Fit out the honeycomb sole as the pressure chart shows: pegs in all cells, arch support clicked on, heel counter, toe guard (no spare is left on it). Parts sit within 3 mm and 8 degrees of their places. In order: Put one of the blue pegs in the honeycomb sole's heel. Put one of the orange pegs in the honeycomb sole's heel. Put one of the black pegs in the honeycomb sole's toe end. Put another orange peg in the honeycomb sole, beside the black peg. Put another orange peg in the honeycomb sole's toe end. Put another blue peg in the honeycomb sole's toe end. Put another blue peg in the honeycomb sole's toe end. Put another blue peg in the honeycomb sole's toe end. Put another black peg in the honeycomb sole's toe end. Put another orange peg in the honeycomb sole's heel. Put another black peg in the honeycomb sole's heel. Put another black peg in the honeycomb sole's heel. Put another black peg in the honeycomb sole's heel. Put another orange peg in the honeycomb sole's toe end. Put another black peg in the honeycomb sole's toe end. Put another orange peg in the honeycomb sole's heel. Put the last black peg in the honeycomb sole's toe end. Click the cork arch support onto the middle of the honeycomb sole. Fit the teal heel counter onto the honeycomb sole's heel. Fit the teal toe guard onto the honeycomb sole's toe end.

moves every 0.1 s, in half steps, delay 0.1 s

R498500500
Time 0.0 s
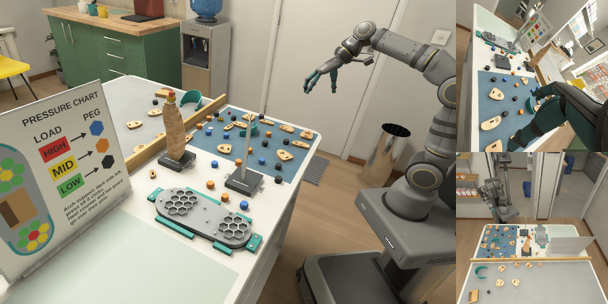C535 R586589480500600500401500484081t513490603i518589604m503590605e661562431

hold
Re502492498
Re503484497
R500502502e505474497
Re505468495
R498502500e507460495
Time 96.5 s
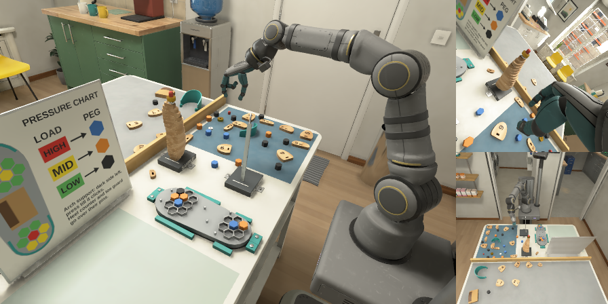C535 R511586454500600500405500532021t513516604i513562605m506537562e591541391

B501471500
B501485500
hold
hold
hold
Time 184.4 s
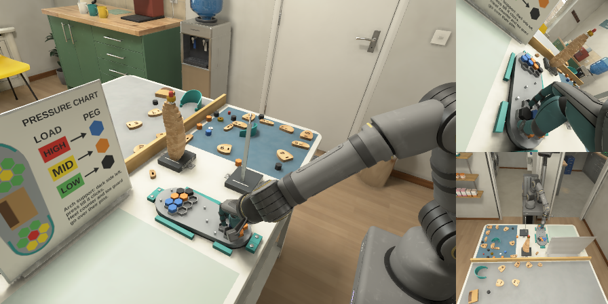C535 R511636364500600500446500584021t513516604i513563606m505537559e590542346

Rm500500502
hold
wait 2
R500488502
R500470502
R492438506500498500500
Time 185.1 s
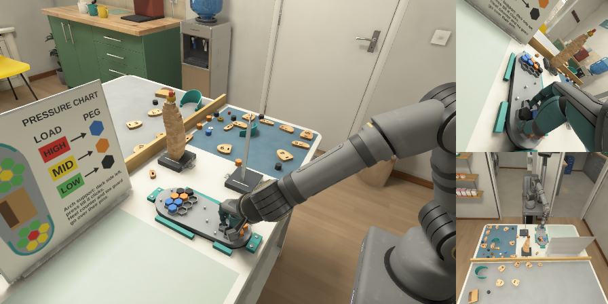C535 R510635364500600500446500584021t513516604i513562605m505537562e590542346

R484406515500494500500
R470384526500488500500
R453374537500480500500
R438374548498476500500
R428378558498472500500
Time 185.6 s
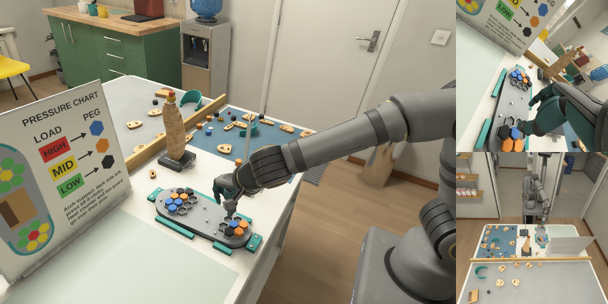C535 R505616368500600501441500581021t512516604i513562605m505537562e595540346

R423384561500470500500
R422390563500470500500
R427400560500474500500
R435412553500480502500
R448430542500486502500
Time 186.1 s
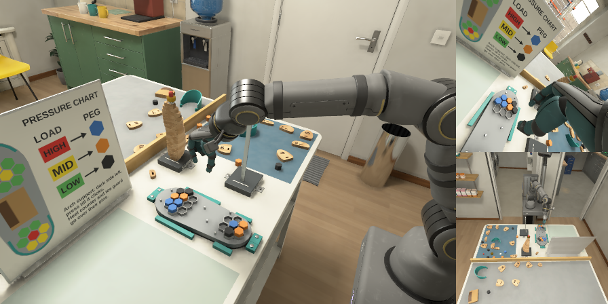C535 R491595379501600500427501568021t512516604i513562605m505537562e590543352

R462446531
R475466521
R487480511
hold
hold
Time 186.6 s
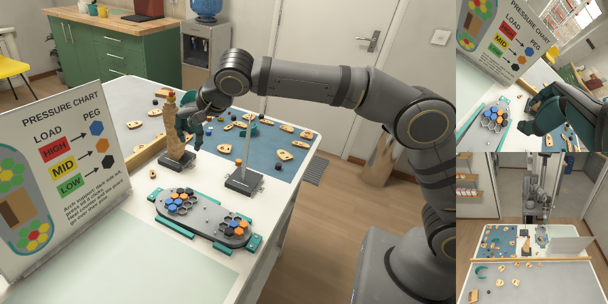C535 R484586384501600500424501565021t512516604i513562605m505537562e583548356

R500498502
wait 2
B501498499
B502490497
B504480493
B507469489
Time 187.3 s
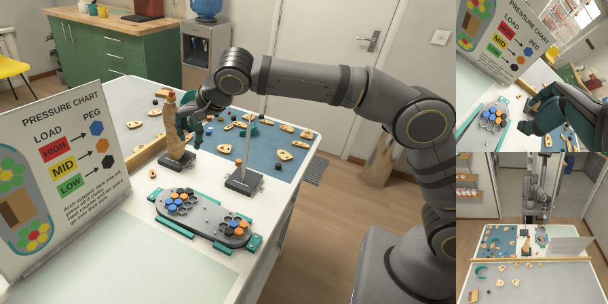C535 R484586386500600500424500565021t512516604i513562605m505537562e583548358

B510459486
B511451483
B512444480
B513439478
B514435477
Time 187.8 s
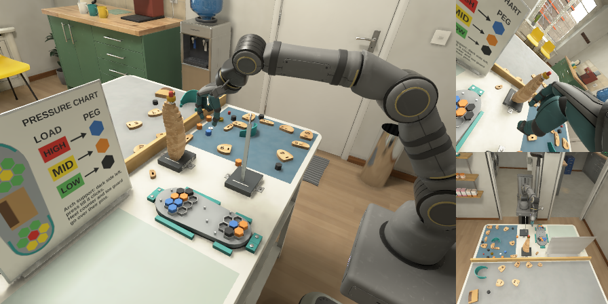C535 R495586417500600500428500569021t512516604i513562605m505537562e591548383

B514433476
B514433476
B514436477
B513441479
B512446481
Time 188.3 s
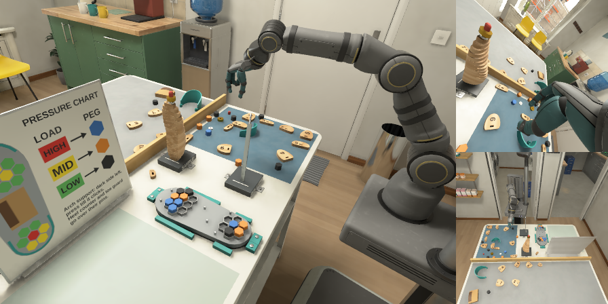C535 R513586463500600500434500575021t512516604i513562605m505537562e606548420

B510453484
B508462487
B506472490
B504483493
hold
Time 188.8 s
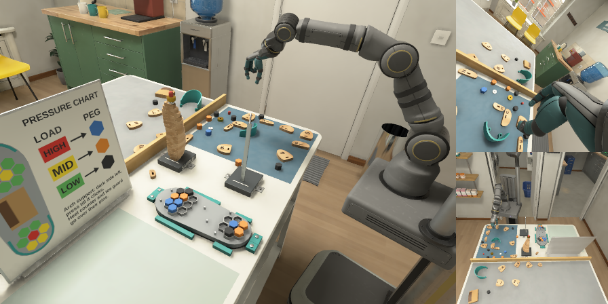C535 R528586492500600500439500579021t512516604i513562605m505537562e618548444

hold
B500500500
R501504504500498500500
R502524517497492497500
R503560533493482494500e496512520
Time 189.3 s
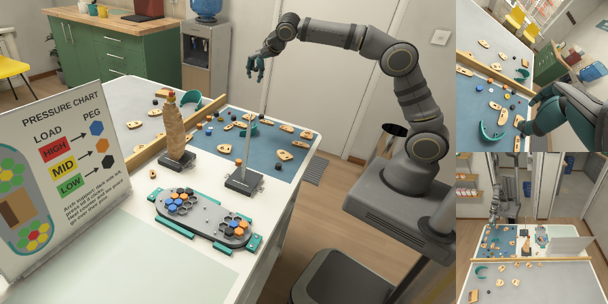C535 R529586494500600500439500579021t512516604i513562605m505537562e619548446

R508600557489472493500e493522533
R520636586488464497500e491530547
R533658610489462502500e495536558
R551666628495466505500e498542565
R566662638502476509500e502542566
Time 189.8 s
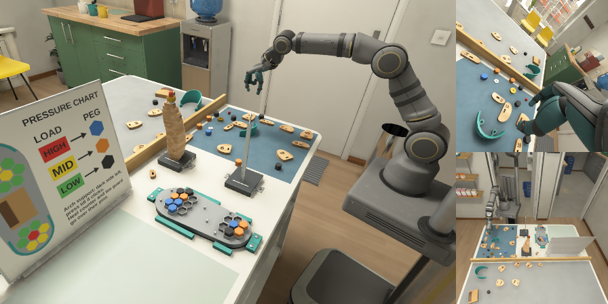C535 R531605505504600494426507567021t512516604i513562605m505537562e618552452

R577646634508486508500e505540559
R577618616513494507500e508534549
R561584583511498505500e509524535
R541548548e506514520
R519522523
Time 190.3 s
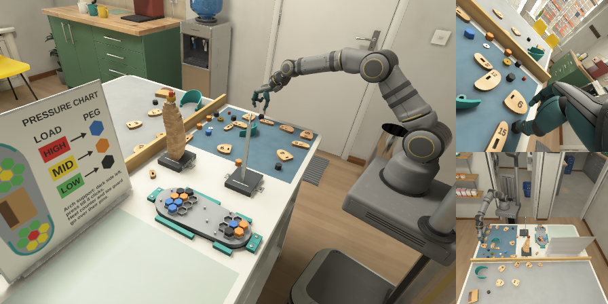C535 R544632528500600498419502558021t512516604i513562605m505537562e618560463

hold
R502502502502500500500
hold
hold
hold
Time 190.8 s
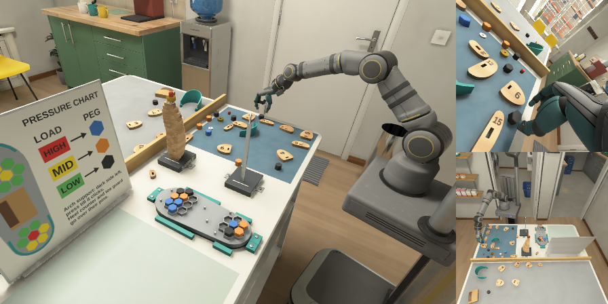C535 R546635531500600500419500558021t512516604i513562605m505537562e619561464

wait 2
R501512496500494500500
R501524494500490500500
R503532495500490500500
R503534497t500503500i499498500
R502528498t500508500i499493500
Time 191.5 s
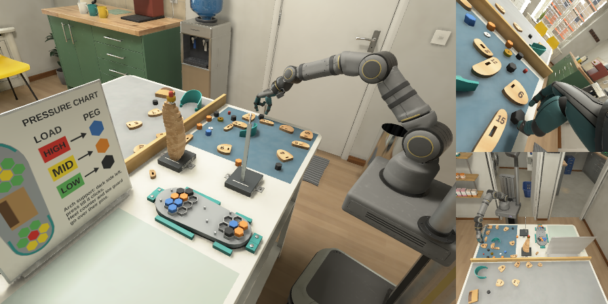C535 R546637531500600500417500556021t512516604i513562605m505537562e619561466

R500520500t500506500i500493500
Rt501505499i501496499m500500499
Rt500501500i500499500m499500500
Rt500503500i500497500
Ri500498501m500500501
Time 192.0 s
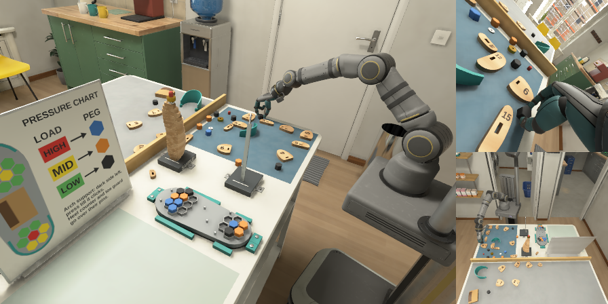C535 R546641530500600500416500554011t513523604i513556605m505537562e619563467

Rt500504500i500496500
Rt500502499i500498499
Rt501506498i501494498m500500498
Rt501510497i502491497m500500497
hold
R502500500i501491498m500500497
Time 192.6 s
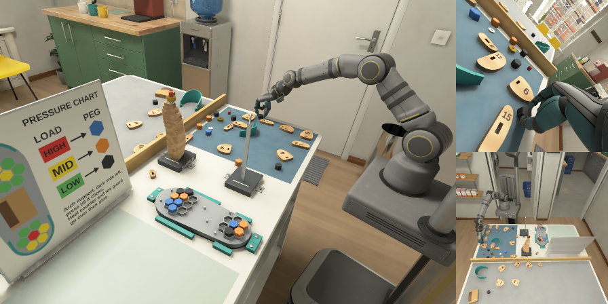C535 R546641530500600500416500554008t513525604i513555605m505537560e619563467

R502496500m500500497
R502482500
R500460500500498500500m500500497
R497426495500494500500
R494396488500486500500
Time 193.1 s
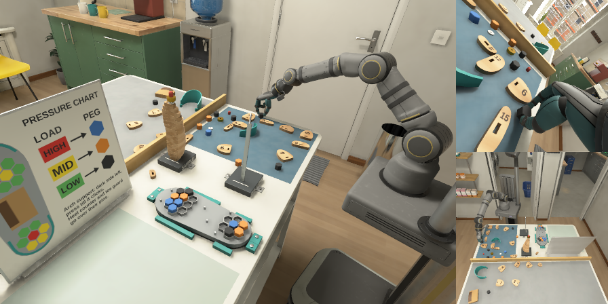C535 R546638530500600500416500554008t513525604i513554605m505537556e620562466

R489384475500474500500m500500498
R484382464500464500500
R478390450498456500500
R473400439498452500500m500501498
R467408429500450500500
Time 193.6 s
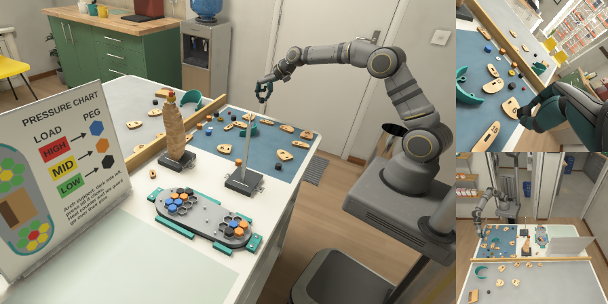C535 R543617524500600500407500536008t513525604i513554605m505537554e623556463

R464414424500450500500
R463416420500448500500
R463418418498448500500
R463420418498450500500
R465422420498452500500
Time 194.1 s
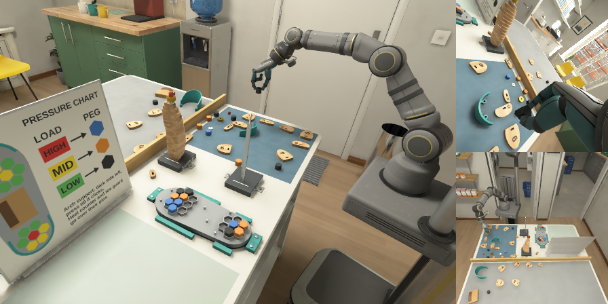C535 R536600509500600500400500503009t513525604i513554605m505538552e623555462

R467428427500462500500
R471438436500472500500
R478450450
R484464464
R491478477
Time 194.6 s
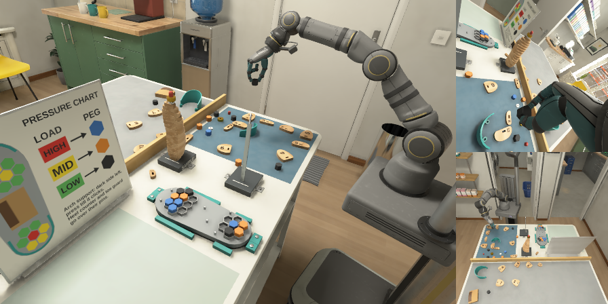C535 R530588496500600501402501481009t513525604i513554605m505538552e618558460

hold
hold
hold
hold
B500501501
B500506509
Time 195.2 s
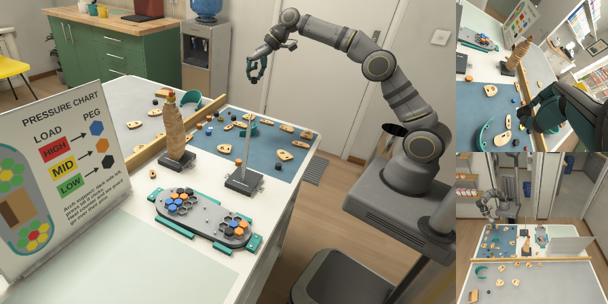C535 R529586494500600500402500481009t513525604i513554605m505538552e617558459

B500516523
R498500498 B499527538
R497500495500500500500 B498537552
B498544563
B498548569
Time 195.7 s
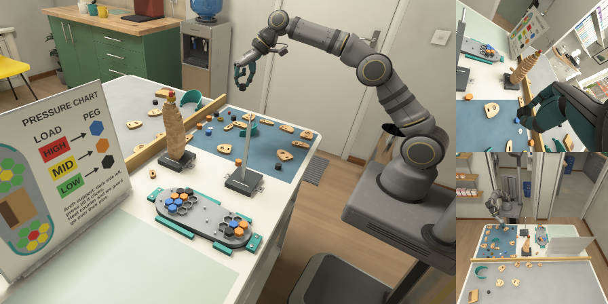C535 R518586477500600500404500473009t513525604i513554605m505538552e606558446

B497549571
B497547568
B498543561
B499535551
B499525537
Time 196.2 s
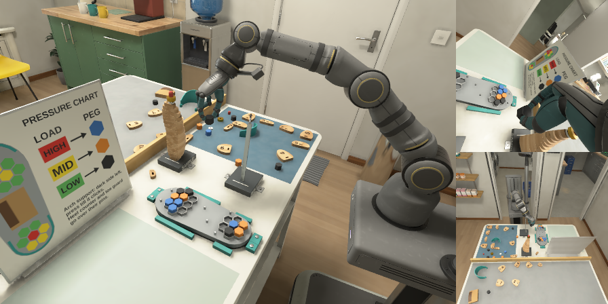C535 R492586411500600500415500448009t513525604i513554605m505538552e586558410

B499514521
hold
hold
hold
hold
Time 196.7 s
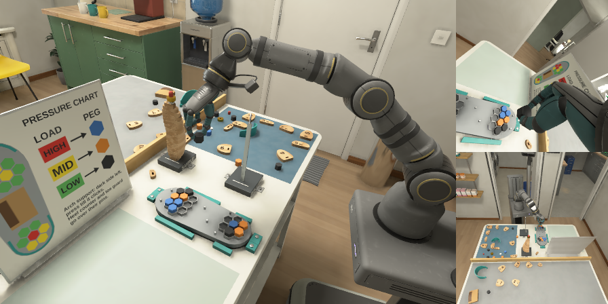C535 R488586394500600500419500442009t513525604i513554605m505538552e583558398

hold
hold
hold
R501506494500496500500
R503524478500488500500
R506552456500476498500e503494486
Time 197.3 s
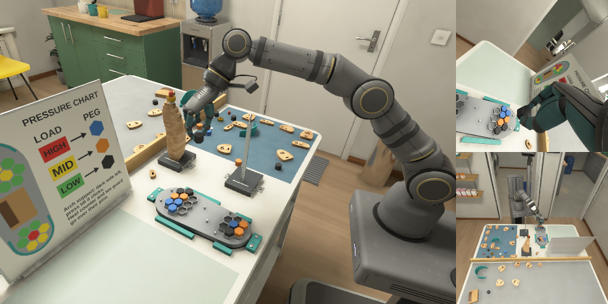C535 R488587393500600500419500441009t513525604i513554605m505538552e583558398

R513584433500466498500e505488479
R525612417500458498500e508482471
R540632413498454500500e513478468
R556642416498456502500e516476467
R567644429498462502500e518478467
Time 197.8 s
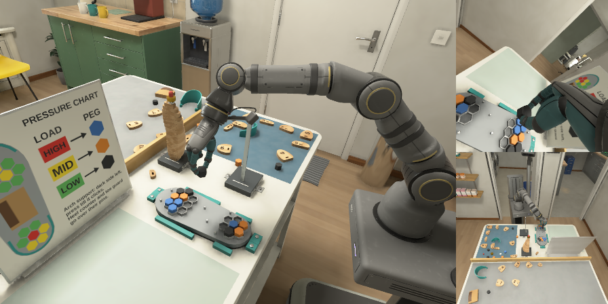C535 R492605380501600500436501423008t513525604i513554605m505538552e584555395

R574634445498470502500e517480469
R572614463500478500500e516482475
R563588477500486500500e513486480
R544558487
R526532495500496500500
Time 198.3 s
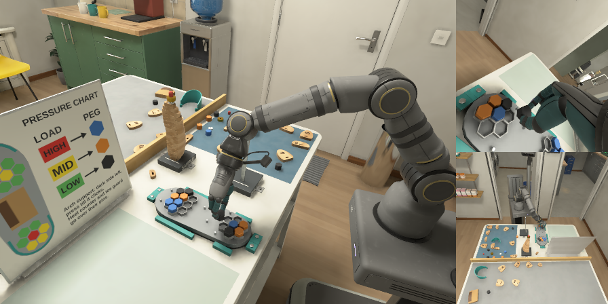C535 R505628370500600500450500413008t513525604i513554605m505538552e587551389

hold
R504504501500498500500
R502500500
hold
hold
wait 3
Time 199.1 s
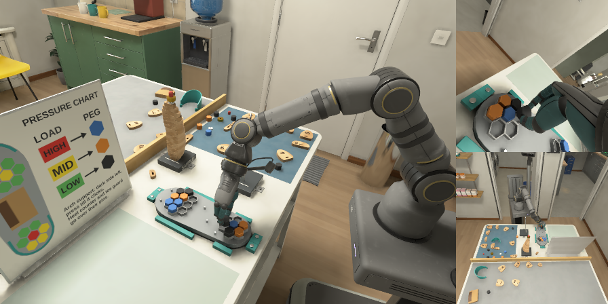C535 R507631370500600500452500412008t513525604i513554605m505538552e588551388

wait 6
R497500503500498500500
R495502505
R495506505
R497512503
R500514502
R500514502
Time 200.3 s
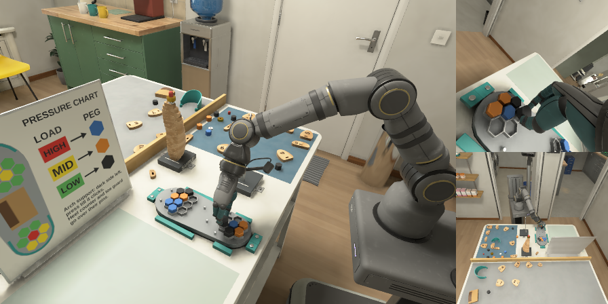C535 R507632370500600500453500412008t513525604i513554605m505538552e587552389

R500510502
R500508502
R500508502
R500508502
R500508502
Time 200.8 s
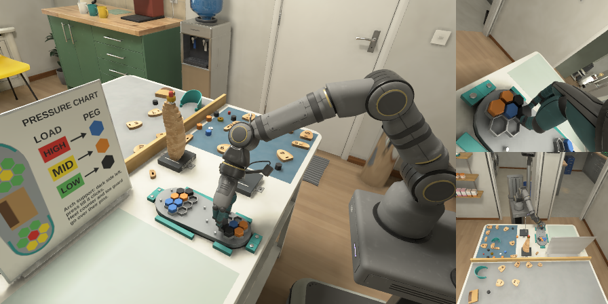C535 R506634370500600500453500412008t513525604i513554605m505538552e586552389

R500510502
hold
hold
Rt501509498i501490497
hold
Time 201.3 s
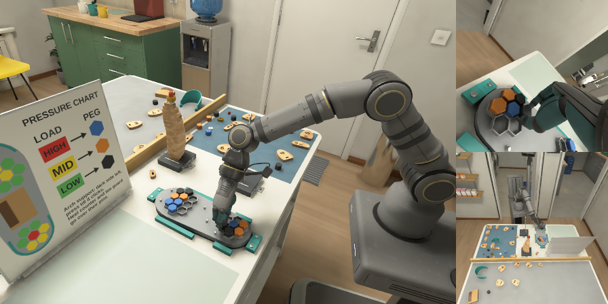C535 R506636370500600500453500412008t513526604i513554605m505538552e585553389

hold
Rt501505499i501495499
Rt500501500i501500500
Rt500500499i500501500
Rt500499500i500501500
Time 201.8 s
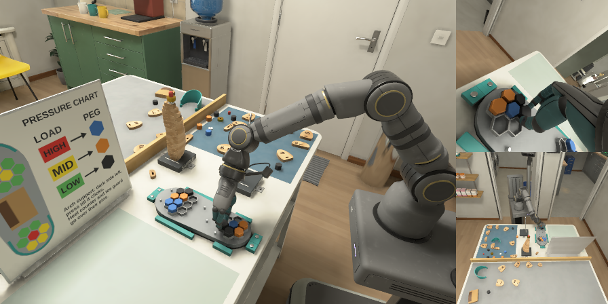C535 R506636370500600500453500412010t513524605i513555605m505538552e585553389

Rt500498500i500501500
Rt500497500i500502500
Rt500494500i500507500m500499504
Rt500494500i500506500m500498506
Rm500499507
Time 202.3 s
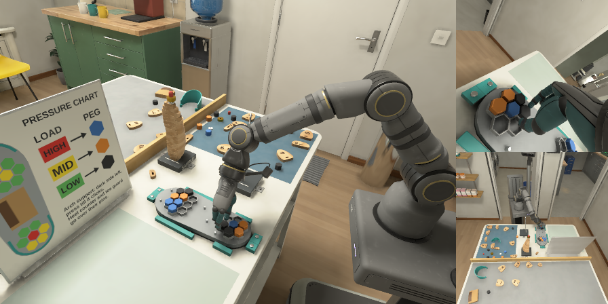C535 R506636370500600500453500412016t513520604i513560605m505537554e585553389

Rm500500505
Rm500501504
Rm500500503
hold
hold
hold
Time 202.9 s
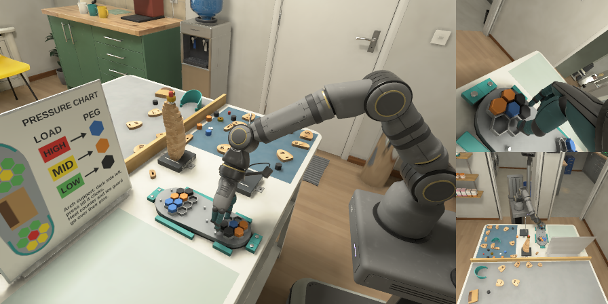C535 R506636370500600500453500412020t513516604i513563605m505536562e585553389

hold
R500488502
R500470502
R498438510500504500500
R493404523500510500500
R486382542500522500500
R480372561500534500500
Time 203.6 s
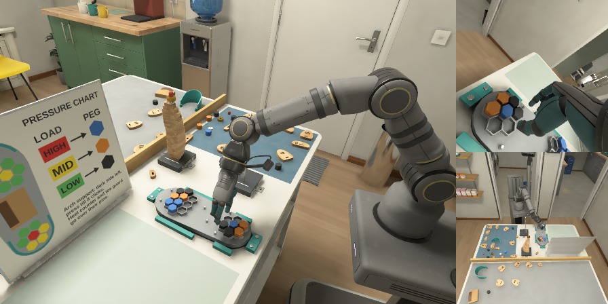C535 R506628371500600500451500413020t513516604i513563605m505536562e588551389

R474374578500544500500
R471380592500550500500
R468386599500550500500
R467390601500550500500
R469400593500544500500
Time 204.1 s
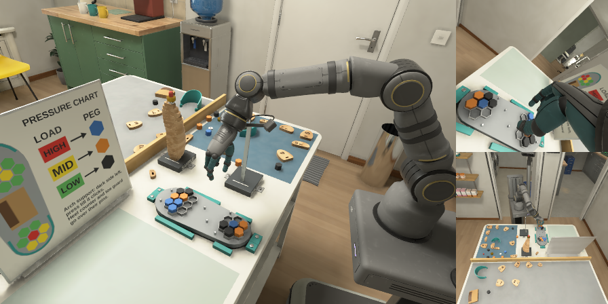C535 R501605386500600500429500429020t513516604i513563605m505536562e593547390

R473414582500536500500
R479430567500524500500
R485448550
R488466534
hold
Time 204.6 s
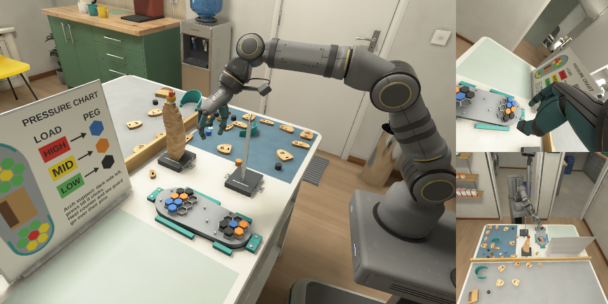C535 R496588401500600500415500447020t513516604i513563605m505536562e590549393

hold
hold
hold
hold
hold
B501493496
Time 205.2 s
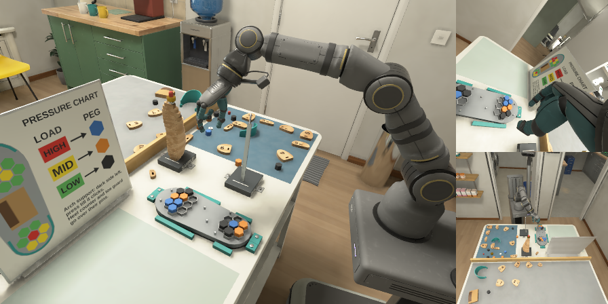C535 R495586403500600500415500447020t513516604i513563605m505536562e589551394

B502481490
B503466483
B504454477
B505446472
B505440468
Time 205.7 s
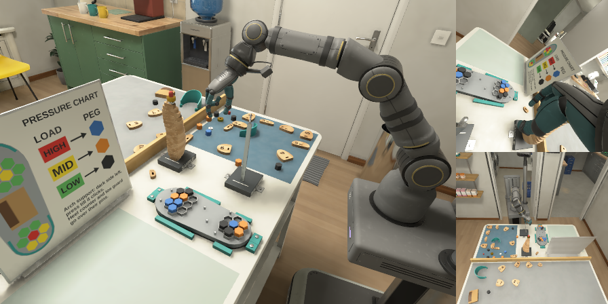C535 R500586427500600500412500452020t513516604i513563605m505536562e592551409

B505438467
B505439467
B504443470
B504450474
R502498498 B504461480
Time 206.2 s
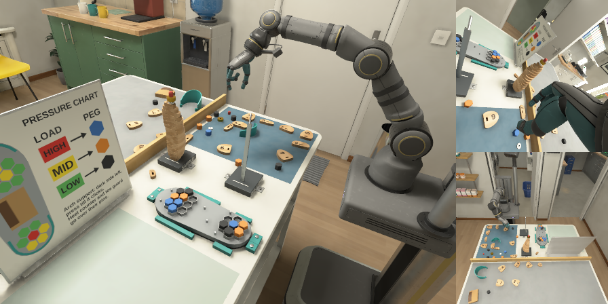C535 R514586475500600500407500463020t513516604i513563605m505536562e604551446

B503475486
B501489494
hold
hold
hold
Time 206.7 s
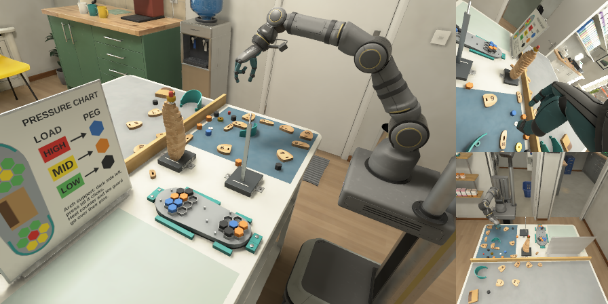C535 R519586487500600500406500466020t513516604i513563605m505536562e609551459

hold
hold
hold
R498514516500502500500
R496530534500506500500
R495558560500516500500
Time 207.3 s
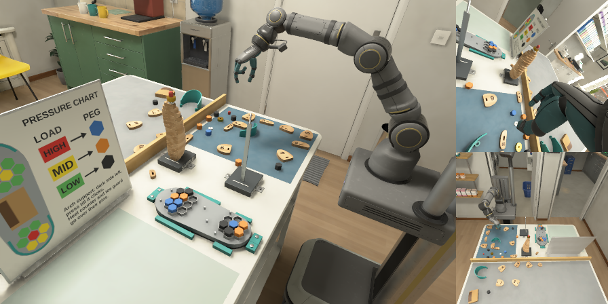C535 R519587488500600500406500466020t513516604i513563605m505536562e609551459

R494578583500526500500
R492594599500536500500
R491602607500542500500
R492608611500546500500
R492610609500546500500
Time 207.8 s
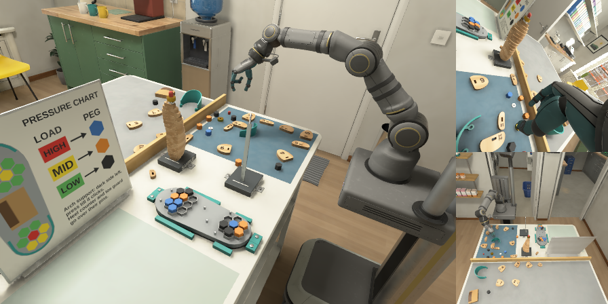C535 R518601502500600500402500482020t513516604i513563605m505536562e606555464

R492616599502546500500
R494618583502544500500
R495612560502536500500
R497600540502526502500
R499578524
